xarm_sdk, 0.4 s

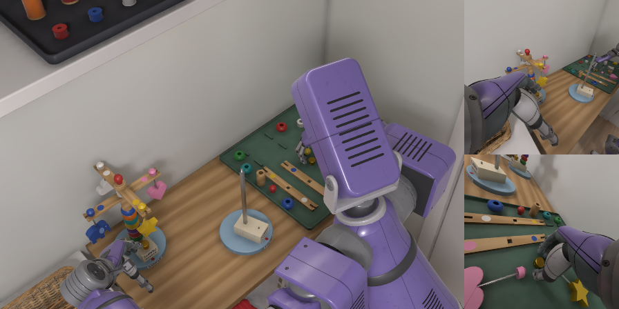R 416 -374 27, 0 0 -100, 82 58 0, 34, tips 15 22 124, 24 71 126, 6 71 125, -10 40 66. L 423 323 267, -25 -43 -87, -87 50 0, 96, tips 15 12 123, 21 -106 124, 4 -106 125, -13 -107 122. Base. Camera -219 680 1344, 47 -50 -72, -77 -63 -6
right.set_servo_cartesian([415.8, -373.6, 27.5, -179.9, -0.1, 125.4])
right.set_gripper_position(303)
right.move_thumb(15.1, 22.2, 124.4)
right.move_index(24.0, 71.5, 125.7)
right.move_middle(6.5, 71.4, 125.0)
right.move_ring(-9.9, 40.3, 65.7)
left.set_servo_cartesian([422.6, 322.6, 267.1, 180.0, -29.9, -120.1])
left.set_gripper_position(850)
left.move_thumb(15.1, 12.0, 123.1)
left.move_index(21.1, -105.7, 124.2)
left.move_middle(4.0, -106.2, 125.3)
left.move_ring(-12.5, -106.9, 121.5)
base.move(0.0, 0.0, 0.0)

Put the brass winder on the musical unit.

right.set_servo_cartesian([415.9, -373.7, 25.3, -179.9, 0.0, 125.4])
right.set_gripper_position(222)
right.move_thumb(15.2, 27.2, 124.4)
right.move_index(24.0, 65.5, 125.7)
right.move_middle(6.5, 67.4, 125.0)
right.move_ring(-9.9, 40.2, 65.7)
left.set_servo_cartesian([422.6, 322.7, 267.0, 180.0, -29.9, -120.0])
base.move(-0.1, 0.0, 0.0)
